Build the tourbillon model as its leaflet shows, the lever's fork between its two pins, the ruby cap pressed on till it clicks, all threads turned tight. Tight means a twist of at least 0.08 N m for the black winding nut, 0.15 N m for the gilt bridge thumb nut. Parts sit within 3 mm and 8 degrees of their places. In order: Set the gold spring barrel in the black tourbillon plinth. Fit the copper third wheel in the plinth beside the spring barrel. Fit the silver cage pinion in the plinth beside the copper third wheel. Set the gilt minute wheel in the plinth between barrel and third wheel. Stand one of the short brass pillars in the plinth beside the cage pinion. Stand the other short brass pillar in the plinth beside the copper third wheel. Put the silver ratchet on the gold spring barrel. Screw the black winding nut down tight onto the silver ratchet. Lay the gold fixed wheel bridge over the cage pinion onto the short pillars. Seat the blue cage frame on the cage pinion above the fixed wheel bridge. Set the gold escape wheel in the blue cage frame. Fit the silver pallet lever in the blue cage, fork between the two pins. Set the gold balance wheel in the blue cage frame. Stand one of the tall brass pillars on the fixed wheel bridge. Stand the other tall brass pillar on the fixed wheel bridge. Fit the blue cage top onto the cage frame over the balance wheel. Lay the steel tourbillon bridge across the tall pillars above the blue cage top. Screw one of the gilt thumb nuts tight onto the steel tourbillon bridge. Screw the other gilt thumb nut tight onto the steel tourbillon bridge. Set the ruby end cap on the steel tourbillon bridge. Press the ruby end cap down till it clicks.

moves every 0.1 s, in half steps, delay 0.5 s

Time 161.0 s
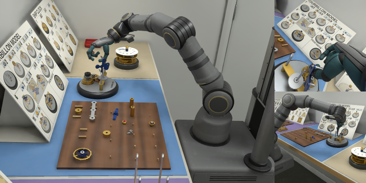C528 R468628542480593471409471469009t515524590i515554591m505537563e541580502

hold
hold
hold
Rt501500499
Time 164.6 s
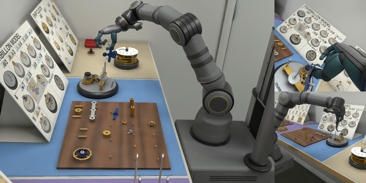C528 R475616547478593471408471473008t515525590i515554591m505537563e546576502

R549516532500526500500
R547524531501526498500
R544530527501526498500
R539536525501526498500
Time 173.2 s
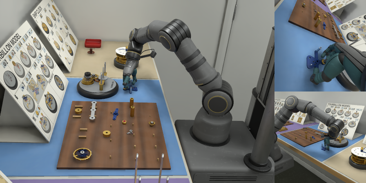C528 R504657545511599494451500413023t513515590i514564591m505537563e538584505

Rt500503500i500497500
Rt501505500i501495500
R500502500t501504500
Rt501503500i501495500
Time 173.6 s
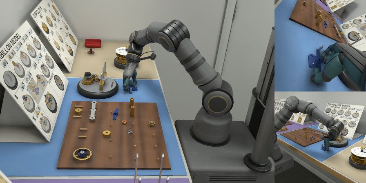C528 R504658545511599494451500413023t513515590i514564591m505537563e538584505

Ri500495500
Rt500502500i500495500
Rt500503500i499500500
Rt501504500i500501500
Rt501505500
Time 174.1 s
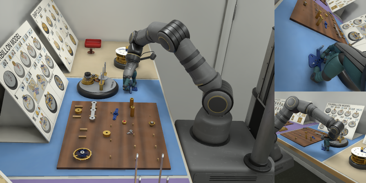C528 R504658545511599494452500412017t514519590i514560591m505537563e538584505

hold
hold
Rt500504500
hold
hold
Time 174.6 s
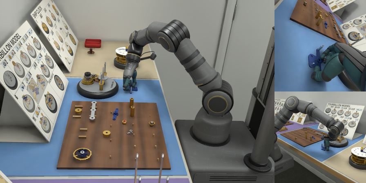C528 R505658545511599494452500412015t514521591i514559592m505537563e538584505

hold
Rt500500499i500498499m500500499
Rt500503498i500495498m500500497
hold
Ri501496499m500500497
Rm500500497
hold
hold
Rm500500497
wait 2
R500496500
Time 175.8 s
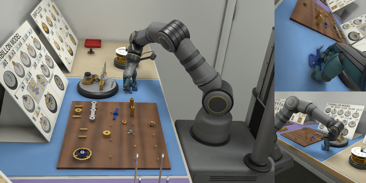C528 R504658545511599494452500412014t514521590i514559591m506537558e538584505

R500492500
R498486499
R498480499
R498478499
R500478500
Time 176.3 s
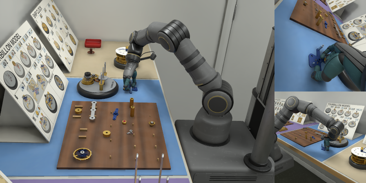C528 R504658545511599494452500413014t514521590i514559591m506537555e538584505

R500484500
R500490500
hold
hold
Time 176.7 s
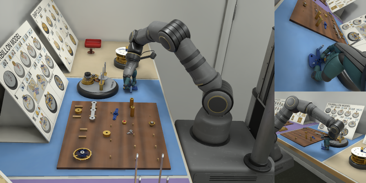C528 R504656545511599494452500412014t514521590i514559592m506537555e539583505

hold
R500494500
R500486500
R500478500500504500500
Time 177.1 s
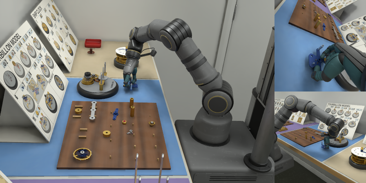C528 R504654545511599494452500412014t514521590i514559592m506537555e539583505

R499470502500506500500
R497460501500512500500
R496450500500518500500
R492442498500526500500
R487434498500530500500
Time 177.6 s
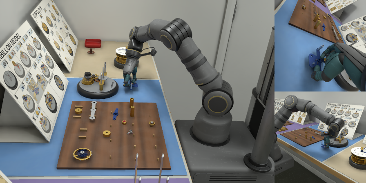C528 R504653545511599494452500413014t514521590i514559592m506537555e540582505

R477432497500534500500e522480480
R468432497500536500500
R455438495500538500500
R445446494500538500500
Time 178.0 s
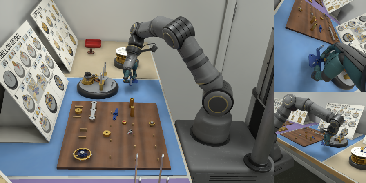C528 R504647545510599493446500416014t514521590i514559592m506537555e543579503

R435456491499538502500
R430466491499536502500
R428478492499536502500
R429486493500534500500
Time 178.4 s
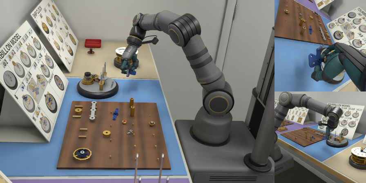C528 R501638545509599492433500425014t514521590i514559592m506537555e546577501

R434494493500532500500
R441500492500528500500
R452504493499524502500
R462510494499518502500
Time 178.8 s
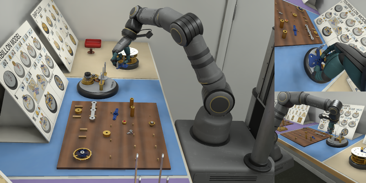C528 R492630543507599490420500440014t514521590i514559592m506537555e546576499

R476514499500514500500
R487514500
R494510499502504501500
hold
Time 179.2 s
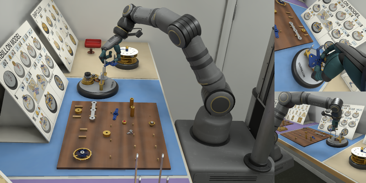C528 R482629542506599489411501455014t514521590i514559592m506537555e544577497

hold
hold
hold
hold
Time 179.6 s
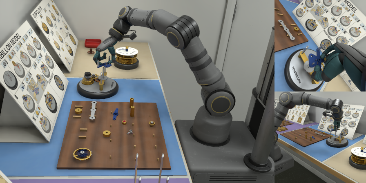C528 R477631542505599488407500463014t514521590i514559592m506537555e543578496

R499502502
R499504502e493504496
R500506500
R500506500
hold
R500504500
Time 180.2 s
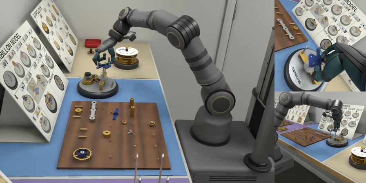C528 R477631541504599489407500464014t514521590i514559592m506537555e543577496

R500504500
R498504499
hold
hold
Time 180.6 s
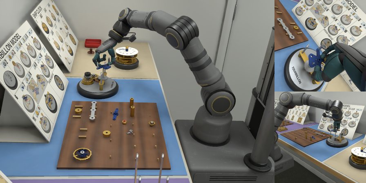C528 R477632542504599489407500464014t514521590i514559592m506537555e543578495

R500500500
hold
hold
hold
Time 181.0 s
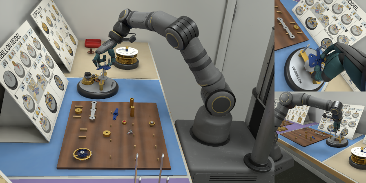C528 R477633541504599489407500464014t514521590i514559592m506537555e542578495

R500500500
R500502500
R500504500
R500506500
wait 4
R500508500
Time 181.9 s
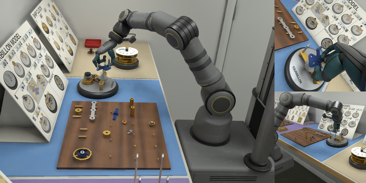C528 R477633541504599489407500464014t514521590i514559592m506537555e542578495

R500518500
R500528500
R500536500
R500542500
R500542500
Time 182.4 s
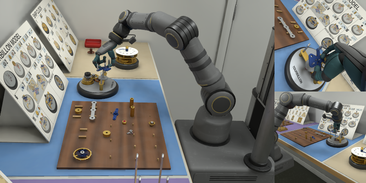C528 R477634541504599489407500464014t514521590i514559592m506537555e542578495

R500534500
R500524500t501503500m500501499
Ri500497499m500501500
Rm500500501
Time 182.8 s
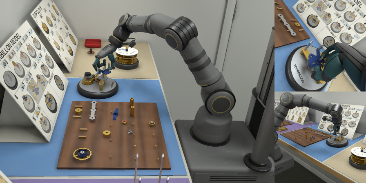C528 R477638541504599489407500464014t514521590i514559592m506537555e542578496

R500502500t501502499
Rm500499502
hold
Rm500500501
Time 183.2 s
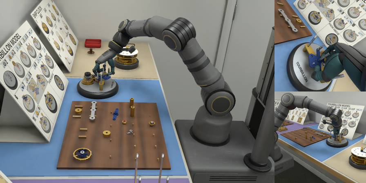C528 R477644541504599489407500464014t514521591i514559592m506537554e540579496

Ri500498499
Rt500501500i500499500
R500498500t500499500i500501500
Rt500498500i500502500
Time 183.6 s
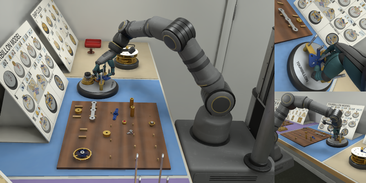C528 R477644541504599489407500464014t514521591i514559591m506537557e540580496

Rt500497500i500502500
R500494500t500497500i500503500
R499488502t500497500m500500502
R499472502t499498500m500500504
R500454500m500500504
R500434500m500500503
R500422500e513492496
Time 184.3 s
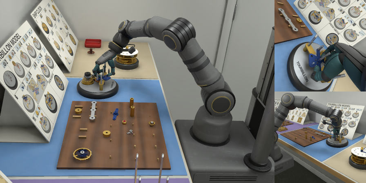C528 R477644541504599489407500464017t514519590i514561591m506537557e540579496

R500426500m500500501
R498436499
R498458499
R500476500
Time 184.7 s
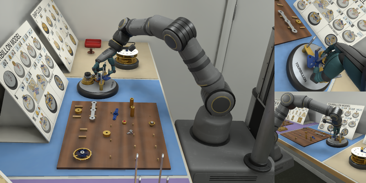C528 R477641541504599489407500464020t514517590i514562591m506537560e541579496

hold
hold
hold
hold
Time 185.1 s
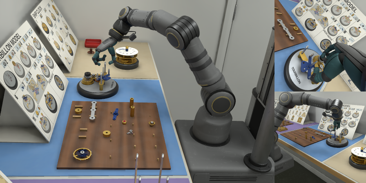C528 R477629541504599489407500464020t513517591i514563591m505537562e544577496

B498497500
B491487501
B481474501
B473462502
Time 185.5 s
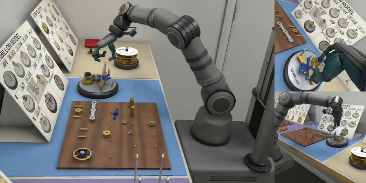C528 R477627541504599489407500464020t513517591i514563591m505537562e544577496

B469456502
B469456502
B473462502
B480472502
B490486501
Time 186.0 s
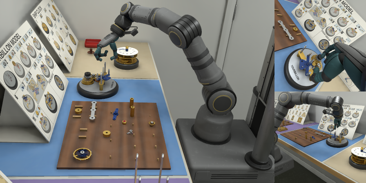C528 R481627548504599489407500464020t513517591i514563591m505537562e550577505

R496500495
hold
hold
hold
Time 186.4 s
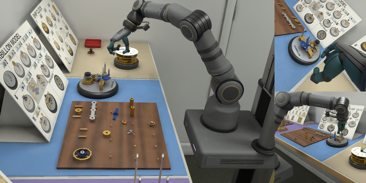C528 R492627565504599489407500463020t513517591i514563591m505537562e560577521

hold
hold
R496486491500508500500t501501500i500499500
R493476478500518500500t500503499i500497499m500500499
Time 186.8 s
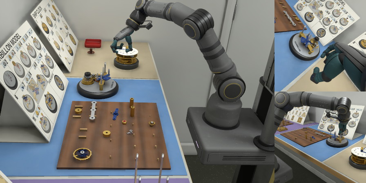C528 R493627567504599489407500463020t513517591i514563591m505537562e560577522

R493474447498532499500t500501500i500498500m500500501
R499480414498544499500t500502500i500498500m499500500
R508492383496552498500t500500501i500500501m500500501e650438471
R519502362496558498500e691444526
R525504346496558498500
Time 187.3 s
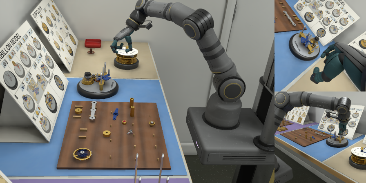C528 R493626567504599489406500465020t514517591i514562591m505537562e561576521

R523500337497560501500
R520490333499560506500
R521488331501562507500
R525490333499564506500
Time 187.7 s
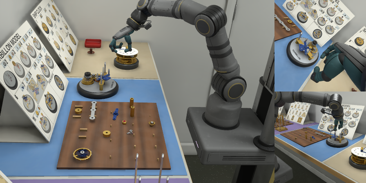C528 R493623553503599487401501487017t514519591i514560592m505537562e580568516

R527494334498564504500
R536498337498562504500
R549502343498562504500
R571512352498562504500
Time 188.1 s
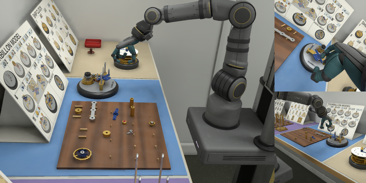C528 R497624531500599485401503515017t514519591i514560592m505537562e599566523

R589524366496564503500
R598550384496566503500
R597576406496568503500
R578594435499562502500
